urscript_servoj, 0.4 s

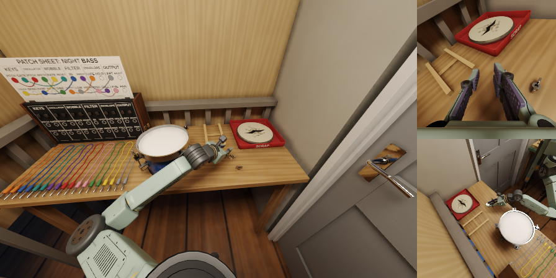R joints -53 66 83 134 129 57 -10, 697 -241 64, 54 -67 -51, -84 -47 -26, 29. Torso joints 612. Head -16 39. Camera 238 -24 533, 75 -21 -63, -28 -96 0
servoj([-0.9307, 1.1562, 1.4495, 2.3316, 2.2510, 0.9984, -0.1792])
rq_move(193)
set_torso([0.612])
set_head([-0.2795, 0.6799])

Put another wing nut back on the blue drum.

servoj([-1.0908, 0.8763, 1.5616, 2.3544, 2.4087, 0.8618, -0.2941])
